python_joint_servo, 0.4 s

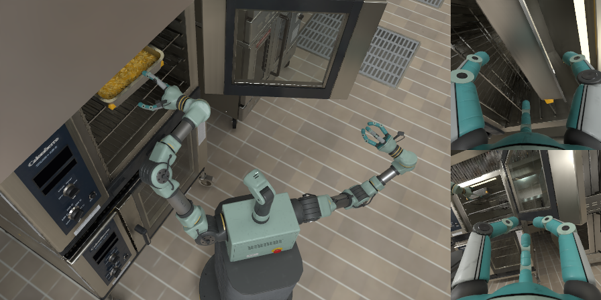R joints 21 54 63 68 -101 123 -135, 360 -616 1162, 71 63 32, 63 -36 -69, 30, tips 0 -23 147, 19 12 147, -20 11 147. L joints 163 27 -126 93 -153 114 46, 522 329 1483, 71 69 -10, 7 7 99, 131, tips 0 73 147, 64 -37 147, -64 -37 147. Torso joints 308. Camera -584 309 2709, 52 -14 -84, -22 -97 2
right.servo_j([0.373, 0.934, 1.105, 1.194, -1.768, 2.144, -2.348])
right.gripper.move(0.030)
right.move_thumb(0.000, -0.023, 0.147)
right.move_index(0.019, 0.012, 0.147)
right.move_middle(-0.020, 0.011, 0.147)
left.servo_j([2.836, 0.479, -2.201, 1.630, -2.666, 1.995, 0.795])
left.gripper.move(0.131)
left.move_thumb(0.000, 0.073, 0.147)
left.move_index(0.064, -0.037, 0.147)
left.move_middle(-0.064, -0.037, 0.147)
torso.move(0.308)

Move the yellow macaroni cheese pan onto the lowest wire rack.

right.servo_j([0.372, 0.935, 1.104, 1.189, -1.768, 2.145, -2.353])
right.move_thumb(0.000, -0.023, 0.146)
right.move_index(0.019, 0.012, 0.146)
right.move_middle(-0.020, 0.011, 0.146)
left.servo_j([2.803, 0.594, -2.215, 1.700, -2.791, 1.872, 0.859])
left.gripper.move(0.113)
left.move_thumb(0.000, 0.064, 0.147)
left.move_index(0.056, -0.032, 0.147)
left.move_middle(-0.055, -0.032, 0.147)
